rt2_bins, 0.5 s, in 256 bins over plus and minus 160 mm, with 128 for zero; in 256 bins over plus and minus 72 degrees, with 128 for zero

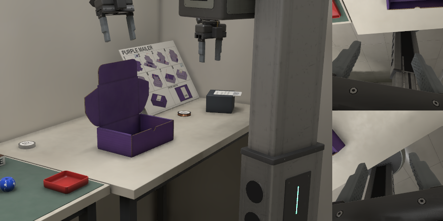R 378 -171 271, 0 0 -100, 0 -100 0, 64. L 360 218 372, -31 0 -95, 0 -100 0, 80. Base. Camera -968 1045 540, 77 -58 -25, -60 -80 0

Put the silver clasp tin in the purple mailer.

0 128 128 128 128 128 128 106 128 128 128 128 128 128 70 128 128 128
